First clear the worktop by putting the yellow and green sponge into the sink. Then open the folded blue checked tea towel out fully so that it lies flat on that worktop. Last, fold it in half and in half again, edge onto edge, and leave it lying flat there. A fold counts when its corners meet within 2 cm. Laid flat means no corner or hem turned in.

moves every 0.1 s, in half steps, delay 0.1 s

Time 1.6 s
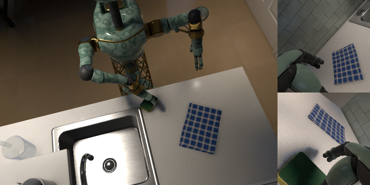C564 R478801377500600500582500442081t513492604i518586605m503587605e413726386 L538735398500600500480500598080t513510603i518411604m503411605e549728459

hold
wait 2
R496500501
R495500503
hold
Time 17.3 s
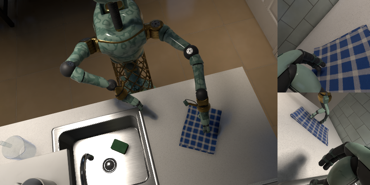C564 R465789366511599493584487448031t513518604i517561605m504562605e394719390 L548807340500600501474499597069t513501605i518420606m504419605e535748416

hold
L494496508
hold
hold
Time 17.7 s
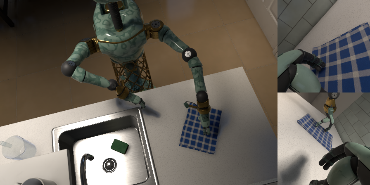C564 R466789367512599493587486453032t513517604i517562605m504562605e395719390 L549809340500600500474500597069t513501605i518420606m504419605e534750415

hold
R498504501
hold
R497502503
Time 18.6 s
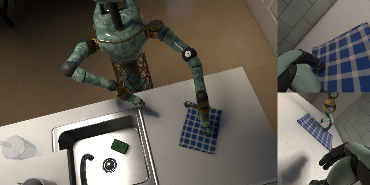C564 R466790367512599493587486453032t513517604i517562605m504562605e395719389 L548810340500600500474500597069t513501605i518420606m504419605e534750416

L496516509
L495506505
L492502508499504498500
L485504523500514500500
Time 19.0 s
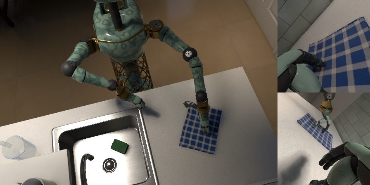C564 R466790367512599493587486453032t513517604i517562605m504562605e395719389 L549813341500600499474501597069t513502605i518420606m504419605e535751416

L479504539500526500500t500501500
L475502548500532500500
L474504550502534499500
L474504548502534499500t500501499
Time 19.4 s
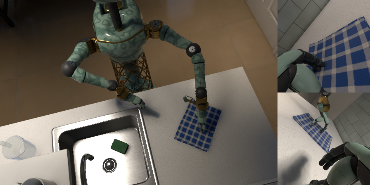C564 R466790367512599493587486453032t513517604i517562605m504562605e395719389 L545813347500600499490501600069t513501605i518419605m503419605e540749423

L473502546500534500500
L473502546500534500500m500501500
R505502505500496500500 L473502546500532500500t500502500
R544508524499480498500 L473502546502532501500
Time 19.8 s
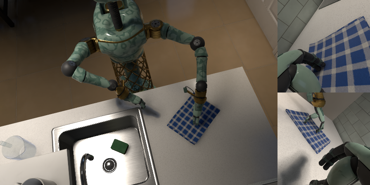C564 R467790367512599493587486453032t513517604i517562605m504562605e395719389 L541813357500600498516501599070t512502604i518419605m503419605e546749431

R582516544499462498500 L475502546502534501500
R592524550499456498500 L475502546500534500500t501501500
R587528545499458496500 L475502548500534500500m500501501
R577534542499460496500 L473502546502534499500t501500500
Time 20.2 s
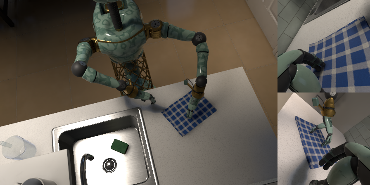C564 R481793374514599496596485474032t513517604i517562605m504562605e410720388 L536813366500600498539502592070t512503604i518420605m503419605e549750438

R566536536499462496500 L474502542502532499500
R542540526501474496500 L481502528502520501500
R521544515501486496500
R506544507499494498500 L493502504502502499500
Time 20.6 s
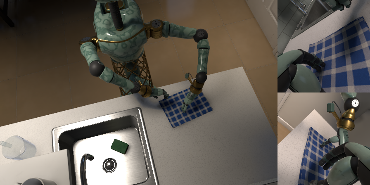C564 R496801382517599500599483500032t513517604i517562605m504562605e425727390 L532813373500600499557501582070t512502604i518419605m503419606e550750442

R499540502 Lt501500500
R497526503 Lm501500500
hold
hold
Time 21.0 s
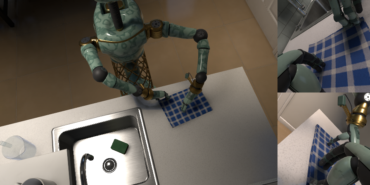C564 R498809382517598501598483503032t513517604i517562605m504562605e426735387 L532813373500600499558501581070t513503604i518420605m503420606e550750442

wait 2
Lm500499500
R495498503
hold
Lt501499501
hold
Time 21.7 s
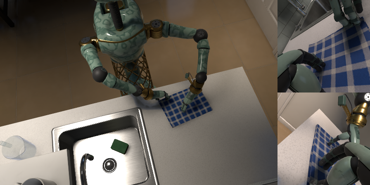C564 R498809382517598501598483503032t513517604i517562605m504562605e426735387 L532813373500600499558501581070t513502605i518419605m503419605e550750442

hold
R500508500
R504516499 Lt500496500i500503500m500502500
R502516499 Lt500488501i500508501m500505500
R499512502 Lt501480501i500513501m500507500
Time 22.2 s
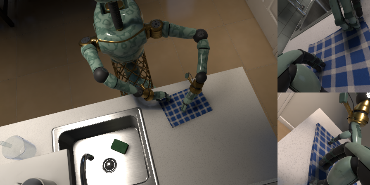C564 R498811382517598501598483502032t513517604i517562605m504562605e427736387 L532813373500600499558501581067t513501605i518421605m503420605e550750442

R497510503 Lt501484500i500510500
R496508501 Lt501492500i500504500
Lt500499499m500502500
Lt500500499i500501499m500504500
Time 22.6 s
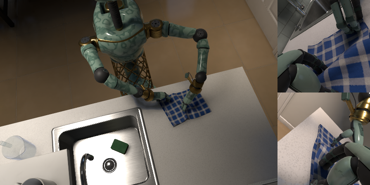C564 R498813382517598500598483503031t512519604i517562605m504562605e428738387 L531813374500600499558501581047t513488606i518430606m503426605e550750442

Rt501498501 L508504500t500502499i500500499m500503500
Rt501497501 L518502497t500500499i500502499m500504500
L526502497i500502500m500504500
L532502496m500504500
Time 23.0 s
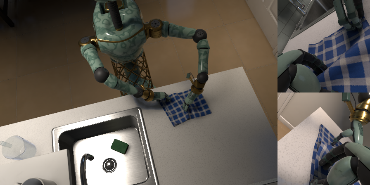C564 R498812382517599500598483502031t513519604i517562605m504562605e428738388 L534813373500600499558501581045t513489604i518432605m503430605e550750441

Rt500496501 L536502495
L536502495i500501500m500503500
L535502493i500501500e493514483
L535502493t499500500e493516481
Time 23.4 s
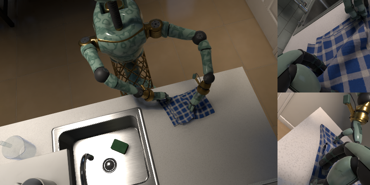C564 R498812382517599500598483503031t513518605i517562605m504562605e428738388 L542813371499600499558501581042t513488604i518433605m504433605e549751440

Rt501496500 L536502495i500501500
Rt501495500 L536502495
L536502495
L534500495m500501500
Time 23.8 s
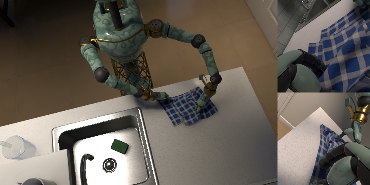C564 R498812382517599500598483503031t513518604i517562605m504562605e428738388 L550813370499600499558501581041t514488604i518434605m504434605e548754436

L520496497i500501500
L504488499
Rt500495501 L497476503m500501500
L495468503
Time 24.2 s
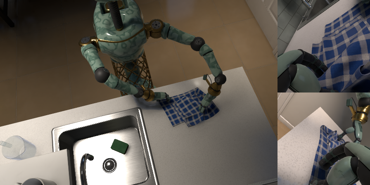C564 R499812381517599500599483503032t513517604i517562605m504562605e428738388 L554811369500600500558501581040t513488604i518434605m504434605e546754433

R497496503 L497466503
R499486504500500500500 L497466503t500507500i500492500m500491500
R503486505500498506500t500498500e541472529 L498470507t500514500i500485500m500484500
R508488506499496513500t500502500e559470542 L499476511m500486500
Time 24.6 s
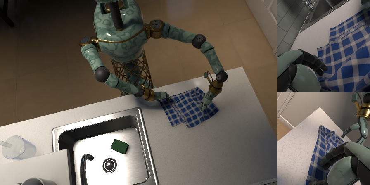C564 R499811381516599501599484503036t513513605i517562605m504562605e428736388 L555804369500600499558501581048t513491604i518430605m504430605e547751435

R512490505498494517500t500504500e549488537 L499478513
R511492510501492518500e532508520 L501478510
R505494505501494518500e517518508 L499478511
R499498498497500513500 L507462517
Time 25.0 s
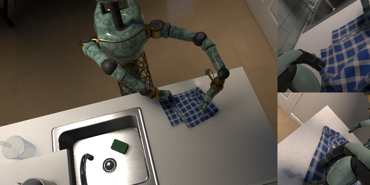C564 R502809383503600501600497508033t513516605i517562605m504562605e437732395 L556800370500600499558501581069t513501604i518420605m504420605e548749437

R495500497e506512500 L518442528
L522432538
L523432539
L516454529
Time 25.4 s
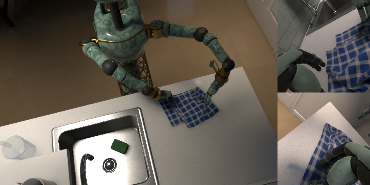C564 R502809382499600500600501508032t513517605i517562605m504562605e438733395 L561787376500600499558501581069t513502604i518420605m504419605e550745441

hold
hold
hold
hold
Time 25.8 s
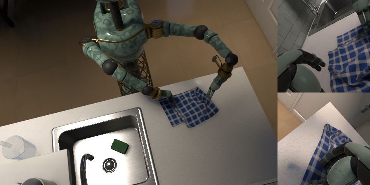C564 R502809382499600500600501508032t513517605i517562605m504562605e438733395 L563783378500600499558501581069t513502604i518420605m504419605e550743442

hold
L493498506
R495498505 L490496509
R495500505
